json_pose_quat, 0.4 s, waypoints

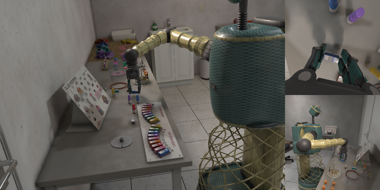R 552 -399 846, 0 1 -100, 95 -32 0, 47. Base. Camera 790 1151 1449, -17 -91 -38, -97 22 -9
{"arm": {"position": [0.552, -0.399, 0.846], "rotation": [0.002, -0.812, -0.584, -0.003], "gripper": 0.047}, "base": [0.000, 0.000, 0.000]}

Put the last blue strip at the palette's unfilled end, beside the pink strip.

{"arm": {"position": [0.543, -0.364, 0.909], "rotation": [-0.004, -0.625, -0.781, 0.017], "gripper": 0.043}}
